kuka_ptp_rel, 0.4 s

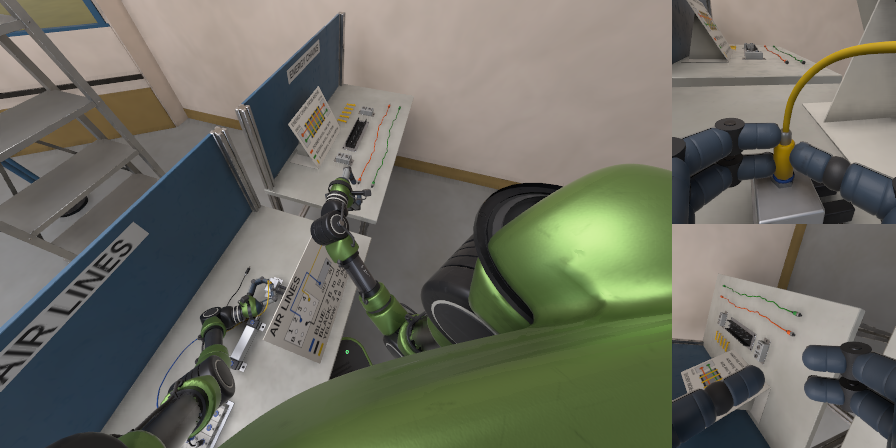R joints -15 -7 131 -68 -59 -153, 518 -308 400, 45 -68 -57, -69 14 -71, 24, tips 0 -21 129, 12 20 130, -12 20 131. L joints 13 12 38 73 -102 -43, 479 72 68, 53 -84 -7, -85 -53 -5, 6, tips 0 12 127, 12 -10 130, -12 -11 131. Torso joints 816. Base. Camera 95 -31 949, 49 -24 -84, -44 -90 0

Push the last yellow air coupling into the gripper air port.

R: PTP_REL {A1 0.02, A2 -0.12, A3 0.09, A4 -0.02, A5 0.03, A6 0.06}
R: GRIP(24.1)
L: PTP_REL {A1 4.85, A2 -2.59, A3 7.87, A4 1.58, A5 -1.54, A6 5.37}
L: GRIP(24.9)
L: SET_thumb({thumb_x 0.0, thumb_y 11.9, thumb_z 5.1})
L: SET_index({index_x 0.0, index_y -11.4, index_z 3.0})
L: SET_middle({middle_x 0.0, middle_y -12.0, middle_z 3.8})
